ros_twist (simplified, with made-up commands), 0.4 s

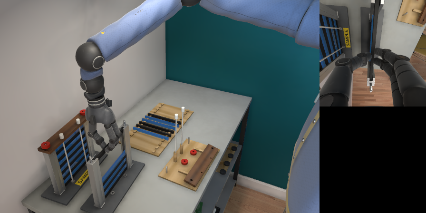R 797 7 239, -6 -1 -100, -99 -10 6, 3, tips 0 -13 176, 15 12 178, -15 12 178. Base. Camera 217 637 907, 41 -75 -52, -88 -47 -2

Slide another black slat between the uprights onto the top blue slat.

twist: {linear: {x: 0.000, y: 0.001, z: -0.175}, angular: {x: 0.00, y: 0.00, z: 0.00}}
gripper: {position: 0.000}
thumb: {thumb_x: 0.000, thumb_y: 0.000, thumb_z: 0.000}
index: {index_x: 0.000, index_y: 0.000, index_z: 0.000}
middle: {middle_x: 0.000, middle_y: 0.000, middle_z: 0.000}
cmd_vel: {linear: {x: 0.000, y: 0.000}, angular: {z: 0.000}}
